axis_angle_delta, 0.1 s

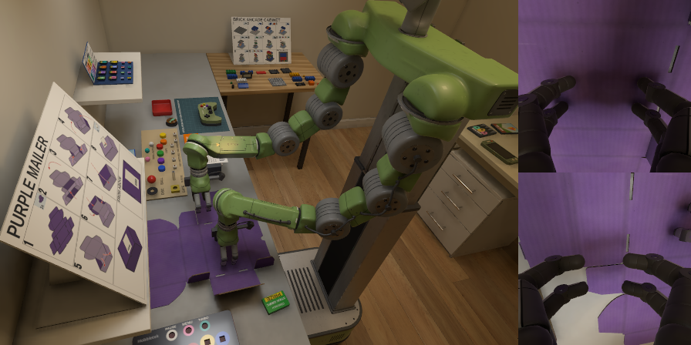R 525 -127 833, -2 16 -99, -5 99 16, 40, tips 18 -28 130, 18 28 131, -18 28 131, -18 -28 131. L 466 57 796, 1 0 -100, -4 100 0, 73, tips 19 47 146, 18 -42 145, -18 -56 146, -18 44 145. Base. Camera 607 677 1767, -25 -69 -68, -96 24 11

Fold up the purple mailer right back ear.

right position: 3.8 -0.6 -2.1; rotation: -0.33 -0.91 -0.23 0.7; gripper: 4.0; thumb: 0.1 -0.1 0.1; index: 0.0 0.0 0.0; middle: 0.0 0.0 0.0; ring: 0.0 0.0 0.0
left position: -0.4 0.4 -1.8; rotation: 0.83 0.40 0.40 0.7; gripper: 6.9; thumb: 0.0 -0.7 0.3; index: 0.0 -0.2 0.2; middle: 0.0 1.3 0.0; ring: 0.0 -0.5 0.3
base: 0.0 0.0 0.0
